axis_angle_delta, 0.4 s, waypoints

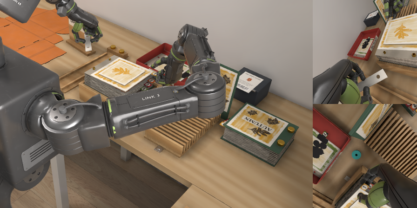R 536 -107 911, 1 89 -46, 0 -46 -89, 20, tips 15 29 124, 24 65 125, 6 63 125, -10 40 66, -22 39 58. L 517 189 912, 1 0 -100, -77 64 -1, 8, tips 18 -30 107, 18 -61 108, 6 -45 63, -10 -42 56, -22 -42 51. Base. Camera -381 -716 1632, 66 43 -62, 59 -80 7

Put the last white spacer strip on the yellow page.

right position: 0.7 -0.1 -1.5; rotation: 0.38 -0.79 -0.49 0.1; gripper: 2.0; thumb: 0.0 0.0 0.0; index: 0.0 0.0 -0.1; middle: -0.1 0.2 0.0; ring: 0.0 0.0 0.0; little: 0.1 0.0 0.1
left position: -2.6 -1.5 1.5; rotation: 0.00 0.00 -1.00 25.4; gripper: 0.0; thumb: 0.0 -0.4 -0.3; index: 0.1 0.6 -0.3; middle: 0.0 0.0 0.0; ring: 0.0 0.0 0.0; little: 0.0 0.0 0.0
base: 0.0 0.0 0.0
